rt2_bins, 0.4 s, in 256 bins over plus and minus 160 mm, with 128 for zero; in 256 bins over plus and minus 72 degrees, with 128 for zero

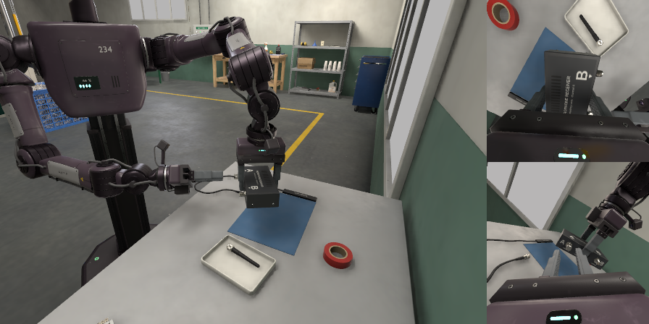R 521 227 122, 39 92 -1, 73 -30 62, 30. L 607 299 122, -2 1 -100, -40 -92 0, 75. Camera 1069 -7 457, -78 44 -44, 49 87 1

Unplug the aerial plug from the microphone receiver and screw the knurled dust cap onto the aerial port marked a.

0 119 106 128 128 128 128 116 139 147 107 129 128 103 105
